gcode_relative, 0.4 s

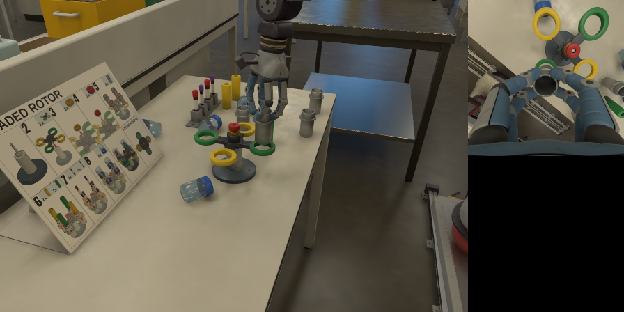R 802 -166 192, 8 9 -99, 70 -71 -1, 12, tips 19 -14 144, 18 14 144, -18 20 145, -18 -21 145. Base. Camera 598 687 601, 26 -81 -52, -95 -31 0

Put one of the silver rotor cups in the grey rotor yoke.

G91 G1 X0.3 Y0.4 Z-9.2 A0.2 B-0.5 C0.0 S0.0
